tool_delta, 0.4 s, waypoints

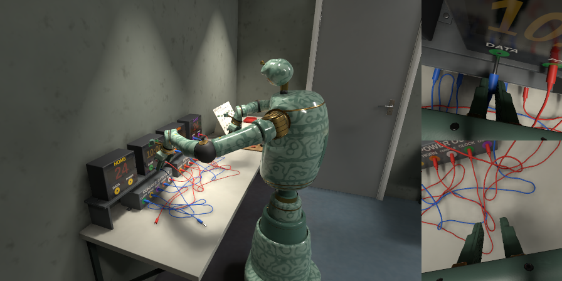R 106 541 1511, -37 91 16, 39 0 92, 26. L -288 583 1181, -41 89 18, 40 0 92, 12. Base. Camera 753, -1 34 94, 100 2 0

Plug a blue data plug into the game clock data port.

R500500500 L509500505500500500488 B500500500
